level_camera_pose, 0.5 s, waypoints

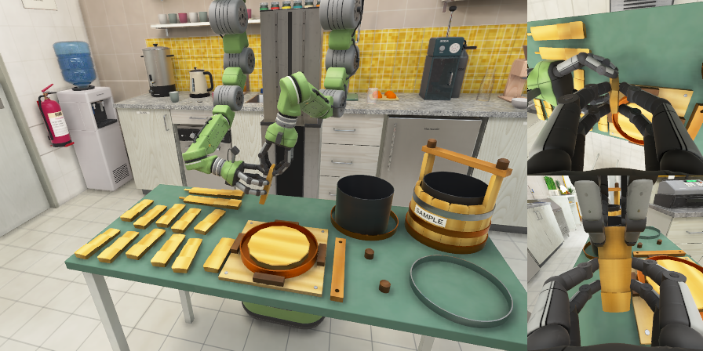R -8 436 861, 93 26 -26, -27 0 -96, 38, tips 18 -27 146, 18 28 146, -18 28 146, -18 -27 146. L 15 380 853, -26 96 8, 92 27 -26, 10, tips 18 12 148, 18 -13 147, -18 -13 147, -18 13 147. Base. Camera 1370, -2 43 90, 100 4 0
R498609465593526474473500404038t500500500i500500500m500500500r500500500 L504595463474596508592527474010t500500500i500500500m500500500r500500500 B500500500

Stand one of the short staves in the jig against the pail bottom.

R498609465593526474473500404044t500497500i500503500m500503500r500497500 L504595463474596508592527474000t500488494i500514493m500514494r500486494
